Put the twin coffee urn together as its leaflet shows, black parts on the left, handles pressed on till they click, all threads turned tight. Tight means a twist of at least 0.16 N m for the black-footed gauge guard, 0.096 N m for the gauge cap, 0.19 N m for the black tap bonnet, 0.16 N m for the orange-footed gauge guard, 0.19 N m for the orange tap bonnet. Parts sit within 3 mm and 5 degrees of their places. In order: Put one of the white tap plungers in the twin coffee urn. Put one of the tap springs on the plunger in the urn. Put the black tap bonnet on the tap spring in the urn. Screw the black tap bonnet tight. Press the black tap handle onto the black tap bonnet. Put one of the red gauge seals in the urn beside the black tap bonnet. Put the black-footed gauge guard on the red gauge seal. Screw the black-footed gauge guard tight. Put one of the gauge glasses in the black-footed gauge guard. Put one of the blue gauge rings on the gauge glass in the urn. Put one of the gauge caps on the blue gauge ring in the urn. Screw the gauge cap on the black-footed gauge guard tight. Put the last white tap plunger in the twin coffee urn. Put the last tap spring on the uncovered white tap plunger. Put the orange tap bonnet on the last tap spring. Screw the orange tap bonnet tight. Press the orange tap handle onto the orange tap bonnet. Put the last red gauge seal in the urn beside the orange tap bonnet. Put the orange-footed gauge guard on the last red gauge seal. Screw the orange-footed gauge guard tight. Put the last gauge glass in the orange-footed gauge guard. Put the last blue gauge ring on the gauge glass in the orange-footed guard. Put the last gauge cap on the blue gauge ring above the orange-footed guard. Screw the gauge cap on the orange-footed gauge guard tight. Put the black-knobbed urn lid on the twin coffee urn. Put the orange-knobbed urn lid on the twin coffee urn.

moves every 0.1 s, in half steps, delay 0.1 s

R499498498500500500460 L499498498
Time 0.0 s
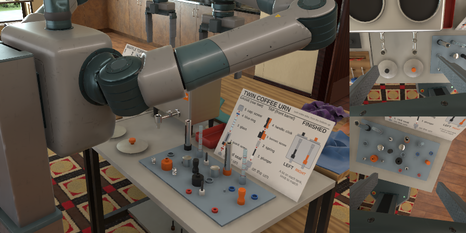C524 R536592533500600500571500429128e576539459 L486595644500600500571500429128e402539631

R511504486500500500460 L480498494
R533512467500502500460 L449498490
R558522443500504500460 L412496485
R578530425500506500460 L383496481
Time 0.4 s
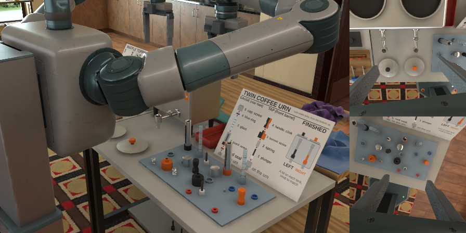C524 R541594529500600500570500429050e577541454 L479596643500600500571500429128e395540632

R588534414500506500500e514544390 L367496477
R595538409500508500500e508544387 L359498476
R597538410e502544385 L358498477
R597538410499508498500 L358500477
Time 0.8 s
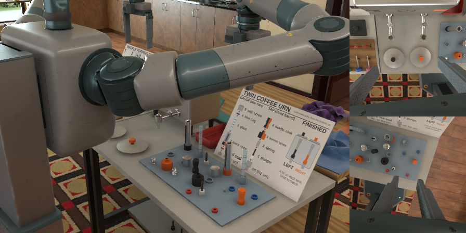C524 R557600515499600500567501426040e579549434 L457595639501600501571500429128e373543631

R597538410499508498500 L355500476
R597538410499508498500 L357500475e377530470
R599538409499506498500 L355498476
R598538407499506498500 L358498477
